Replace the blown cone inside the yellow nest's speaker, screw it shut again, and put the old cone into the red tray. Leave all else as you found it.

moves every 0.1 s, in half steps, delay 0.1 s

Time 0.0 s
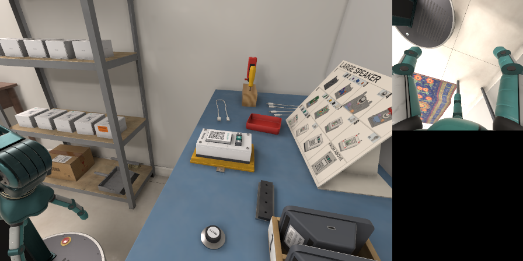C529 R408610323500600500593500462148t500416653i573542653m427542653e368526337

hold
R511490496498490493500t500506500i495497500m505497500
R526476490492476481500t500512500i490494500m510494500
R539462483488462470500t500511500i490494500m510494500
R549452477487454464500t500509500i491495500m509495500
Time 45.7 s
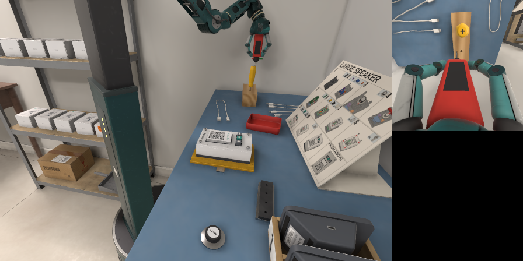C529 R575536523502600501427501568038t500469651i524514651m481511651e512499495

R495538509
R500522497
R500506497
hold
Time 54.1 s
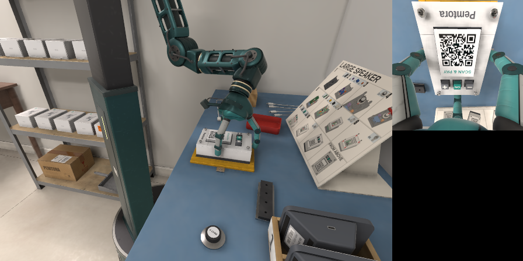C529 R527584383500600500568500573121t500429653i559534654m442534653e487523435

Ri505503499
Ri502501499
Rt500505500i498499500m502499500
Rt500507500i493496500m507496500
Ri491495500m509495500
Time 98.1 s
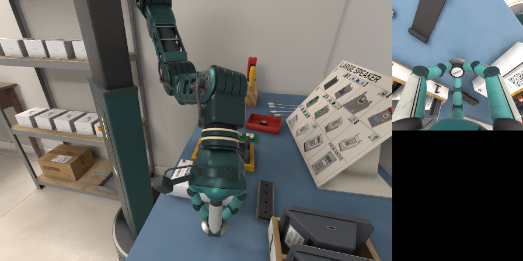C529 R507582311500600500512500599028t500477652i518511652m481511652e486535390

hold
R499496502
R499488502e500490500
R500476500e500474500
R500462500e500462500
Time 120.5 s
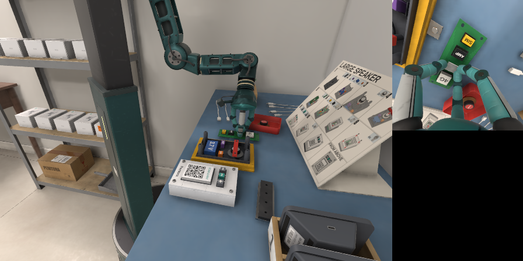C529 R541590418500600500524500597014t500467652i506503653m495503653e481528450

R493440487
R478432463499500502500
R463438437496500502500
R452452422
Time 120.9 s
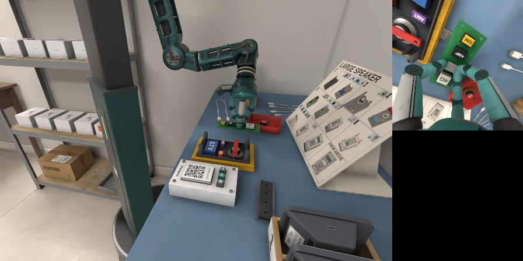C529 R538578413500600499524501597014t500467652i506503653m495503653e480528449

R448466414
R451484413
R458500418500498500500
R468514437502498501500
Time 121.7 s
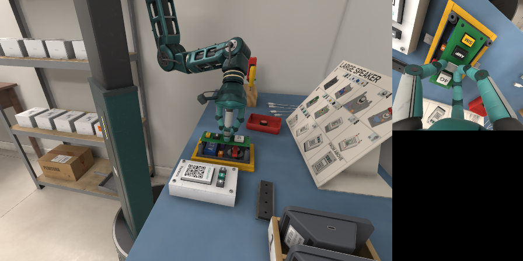C529 R524578387499600500523500597014t500467652i506503653m495503653e476529443

hold
hold
R500500500
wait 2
R499502502
R499504502
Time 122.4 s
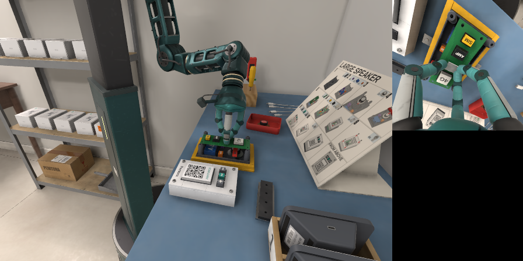C529 R524579387499600500523500597014t500467652i506503653m495503653e475529444

hold
R500502500
R500504500
R500504500
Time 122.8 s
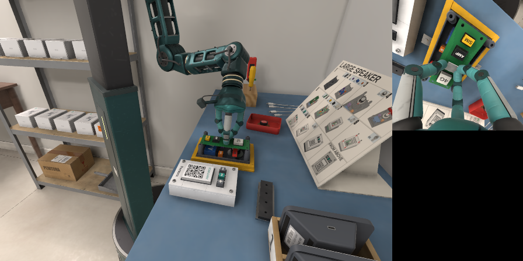C529 R523580387499600500523500597014t500467652i506503653m495503653e475529444

R500506500
R500506500
R500506500
R500506500
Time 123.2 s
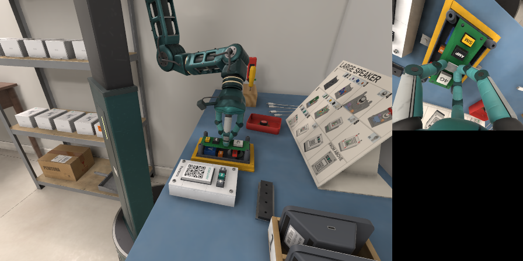C529 R524581387499600500523500597014t500467652i506503653m495503653e475529444

hold
R500502500
hold
hold
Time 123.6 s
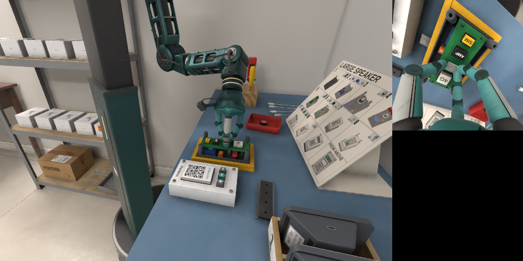C529 R524582387500600500523500597014t500467652i506503653m495503653e475529444

Rt500491500i504502500m496502500
hold
Rt500491500
Rt500494500i504502500m496502500
Rt500498500
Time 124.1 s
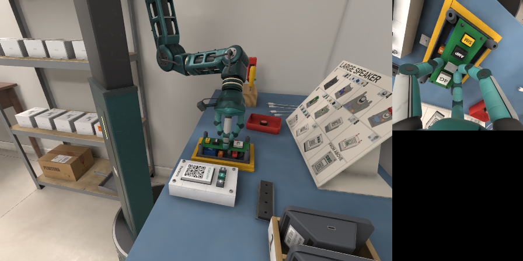C529 R524582387499600500523500597024t500458652i509505653m492505653e475529444

Rt500501501i504502500m496502500
Ri504502500m496502500
hold
Rt500501500i501501500
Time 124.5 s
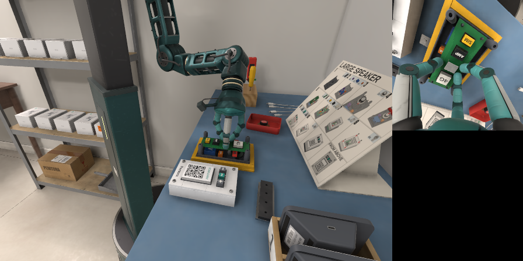C529 R524582387499600500523500597030t500458653i513507652m488507652e475529444

Ri499500500
Rm501500500
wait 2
R500494500
R500488500
R500478500t500499500
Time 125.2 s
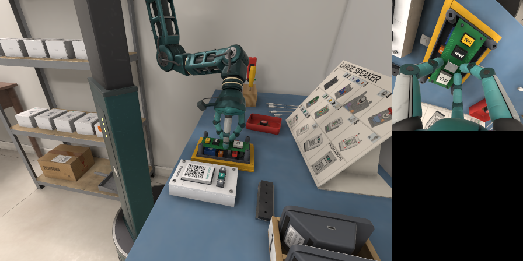C529 R524581387499600500523500597030t500459652i512507652m488507652e475529444

R500472500500502500500
R499474494500522500500
R499478489500542500500
R498482486500554500500
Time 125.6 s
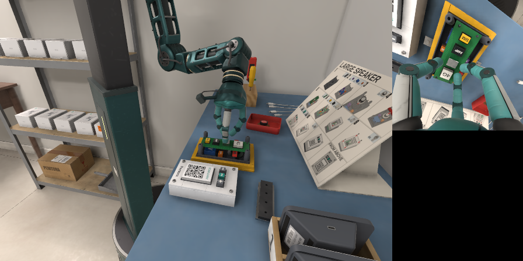C529 R523576386500600500533500594030t500458652i512507652m488507652e476528443

R500482484500556500500
R500484487500548500500
R499488492500534500500
R500494497500518500500
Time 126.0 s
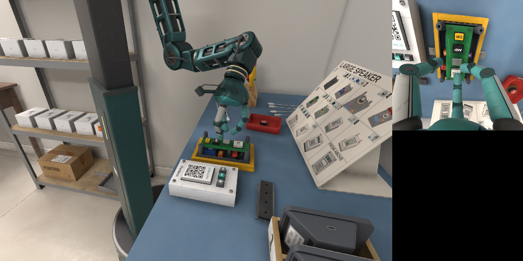C529 R523573384500600500565500576030t500458652i512507652m488507652e483526438

hold
hold
hold
Ri505503500m495503500
Ri510506500m490506500
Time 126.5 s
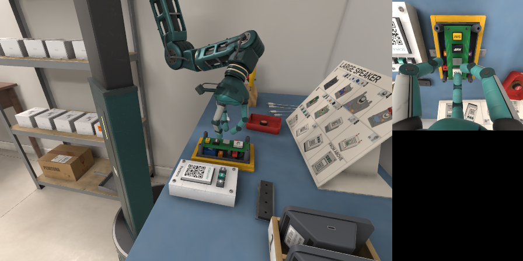C529 R523572383500600500569500573030t500458652i512507652m488507652e484526437

Rt500494500i515509500m485509500
Rt500489500i517510500m483510500
Rt500484500i518511500m482511500
Rt500483500i518510500m481511500
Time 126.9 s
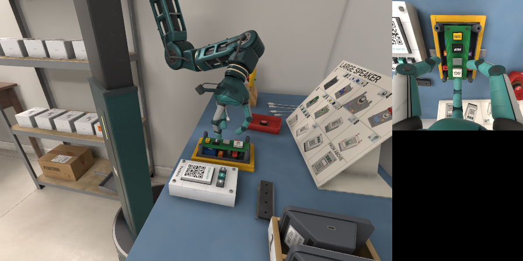C529 R523572383500600500568500573060t500450653i528516652m472516652e484526437

Rt500482500i517510500m482510500
Rt500485500i517510500m483510500
Rt500482500i517510500m483510500
Rt500485500i517510500m484510500
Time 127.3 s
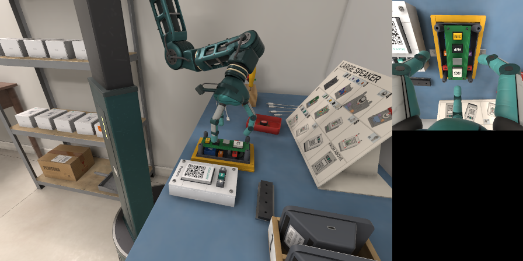C529 R523572383500600500568500573107t500429653i549528653m451528653e484526437

Ri514508500m484509500
Ri512507500m486508500
Ri509505500
Rt500499500i508504500m494504500
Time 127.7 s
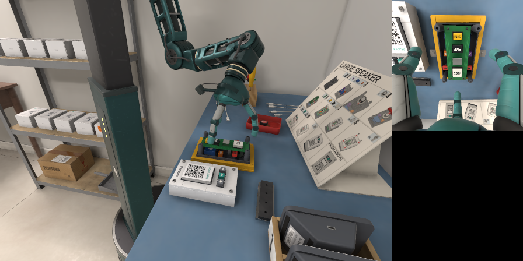C529 R523572383500600500568500573144t500416653i567539653m431540653e484526437

hold
Rt500501500i500500499m500500499
R491500483t500506500i496498500m504498500
R479502455503502500500
R467502428t500501500i499499500
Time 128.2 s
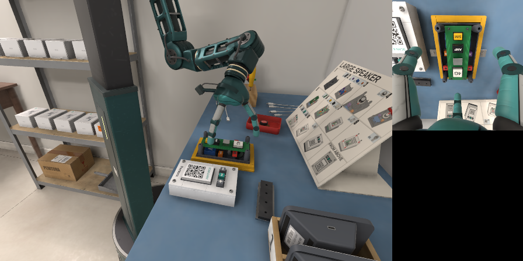C529 R523572382500600499568500573148t500418653i571541653m429541653e484526436

R460502412t500509503i486492504m514492504
R456506407t500501500i499499500m501499500
R455508406t500507501i490494502m510494502
R457510413t500516502i479488502m521488502
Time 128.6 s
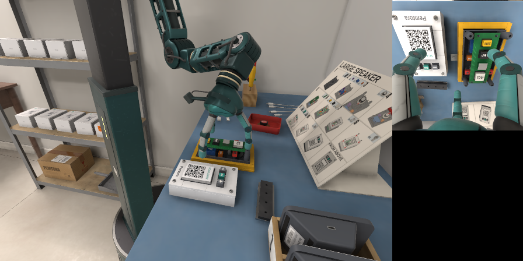C529 R515573365500600501569499572130t500425655i563536655m438536655e484523427

R461510423497500500500t500501500i499499500m502499500
R474516446t500492498i511506497m489506497
R487526472
R495524491
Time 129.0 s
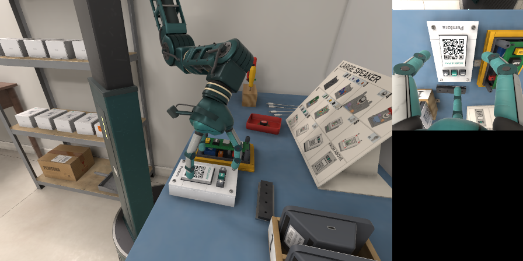C529 R507576349500600501569499572121t500428655i558534655m442533655e484519418

hold
R502502501
hold
hold
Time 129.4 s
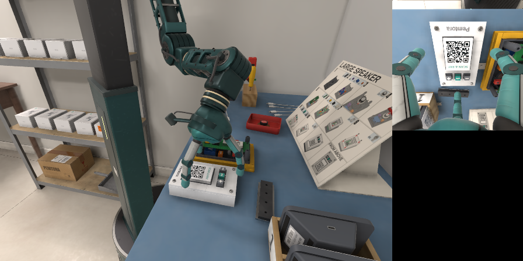C529 R506579348500600501569500572140t500422653i568539653m433539653e484519417

hold
R503502500t500501500
R512516497t500505500i496498500m504498500
R521530496
R518536496t500503500i499499500m501499500
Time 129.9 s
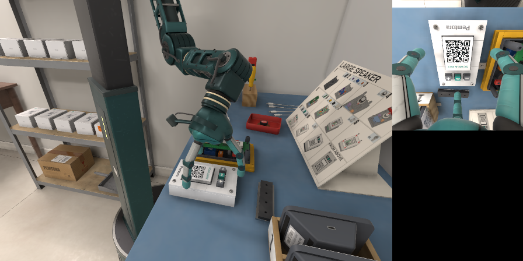C529 R507581347500600500569500572138t500423653i567539653m433539653e485518416

R511536499t500508501i489494502m511494502
R504532498t500499500i499500500m501500500
R500528500t500503501i493496501m508496501
R500516500t500497499i504502499m496502499
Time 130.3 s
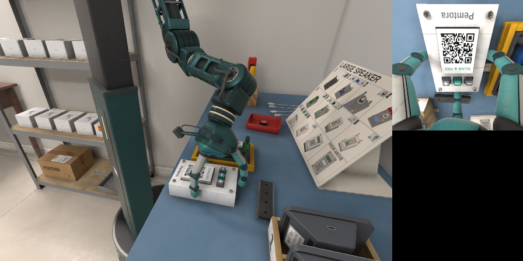C529 R510588347500600501569500572122t500430653i560534654m441534654e488516414

Ri503502499
R500500500
hold
Rt500505500i499499500m501499500
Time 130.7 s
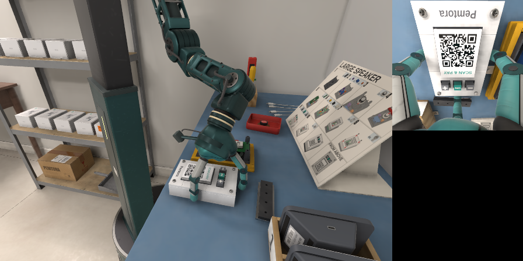C529 R510590347500600500569500572129t500427653i563536653m437536653e488516413

Rt500507500i493496500m506496500
Ri491495500m509495500
Ri497498500m503498500
Rt500498500m499500500
Rt500505501i491495501m507496501
Rt500512502i481489501m518490501
Rt500518501i475486500m524486500
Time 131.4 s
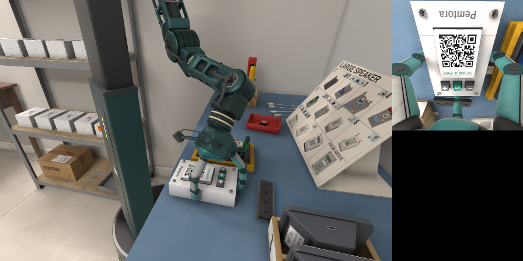C529 R510590347500600500569500572119t500431653i559534653m442533653e488516414

Rm522487499
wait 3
R500492500
R500484500
R500470500
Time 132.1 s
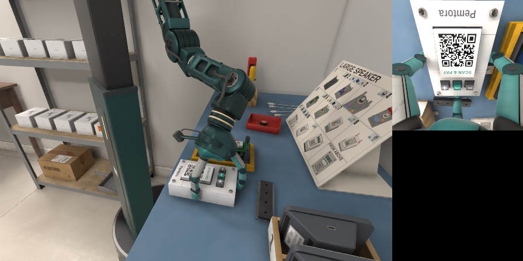C529 R510590347500600500569500572115t500433653i557533653m445532653e488516414

R499460502
R500446503
R505438509
R520440536
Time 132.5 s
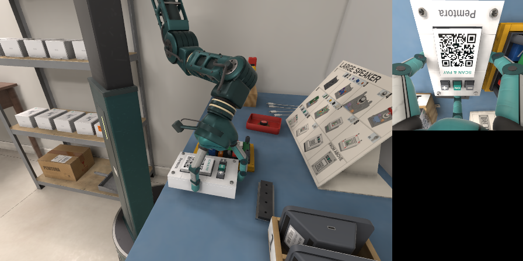C529 R510582347500600500569500572115t500433653i557533653m445532653e487517415

R533454564
R541468583
R545478589
R543490590
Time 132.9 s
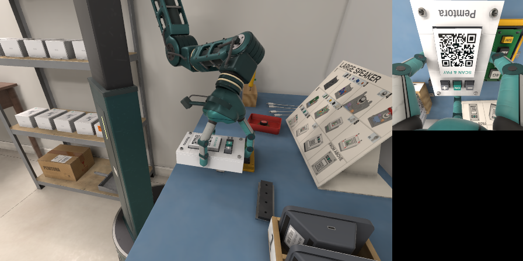C529 R516571359500600500569500572115t500433653i557533653m445532653e487521423

R540500588i477485499
R535506578i477485499
R529508564500500500500i478485499
R519514540i478485499
